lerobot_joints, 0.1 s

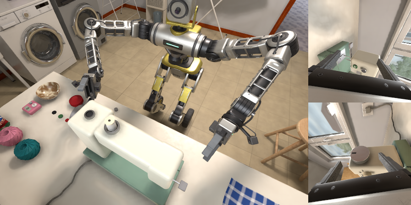R joints 105 50 -122 99 -59 -33 61, 630 -158 201, 84 51 17, 19 0 -98, 110. L joints -26 129 9 100 129 5 80, 603 358 201, 91 -22 -35, 31 -17 93, 110. Torso joints 232. Camera 848 291 711, -54 -30 -79, -49 87 1
{"right_j1.pos": 104.9, "right_j2.pos": 50.3, "right_j3.pos": -121.6, "right_j4.pos": 98.7, "right_j5.pos": -59.1, "right_j6.pos": -33.2, "right_j7.pos": 61.5, "right_grip.pos": 100, "left_j1.pos": -26.4, "left_j2.pos": 128.7, "left_j3.pos": 8.6, "left_j4.pos": 99.5, "left_j5.pos": 128.6, "left_j6.pos": 4.8, "left_j7.pos": 79.8, "left_grip.pos": 100, "t1.pos": 231.7}

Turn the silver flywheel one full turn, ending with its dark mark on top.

{"done": true}
